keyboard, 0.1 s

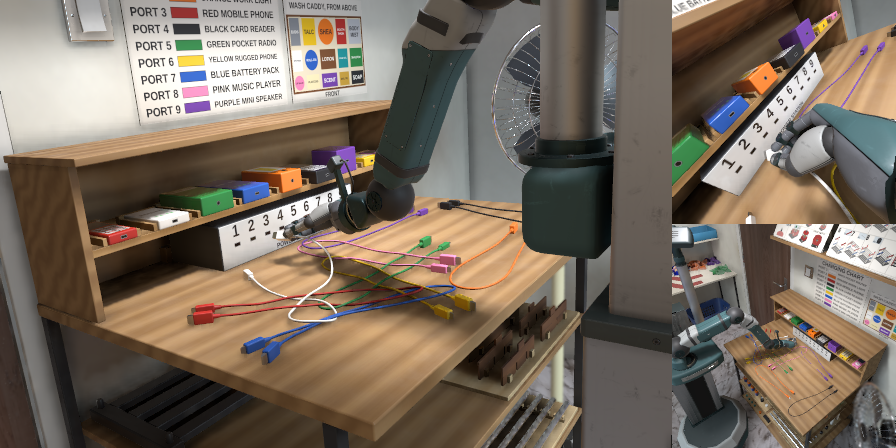R -104 279 1049, -93 35 13, 21 20 96, 1, tips 15 38 123, 24 52 125, 6 55 126. Base. Camera 1117, -2 25 97, 100 8 0

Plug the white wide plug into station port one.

> a3 s8 k6 e2 j3 x1
